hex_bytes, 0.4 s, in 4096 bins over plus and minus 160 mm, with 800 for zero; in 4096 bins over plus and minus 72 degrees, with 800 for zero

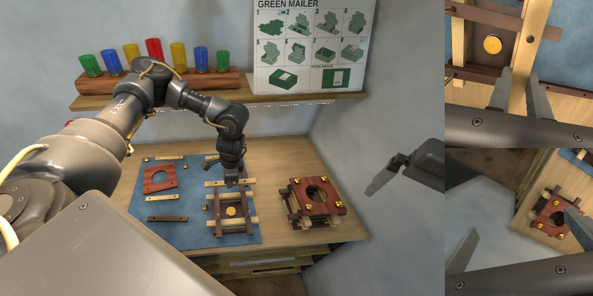R 319 293 137, 0 100 0, -73 0 68, 110. L 25 586 388, 0 100 0, -9 0 100, 19. Base. Head 32 46. Camera 760, 0 72 70, 100 0 0

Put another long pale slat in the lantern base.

800800800800800800000802803878800800800E6A800800800800800
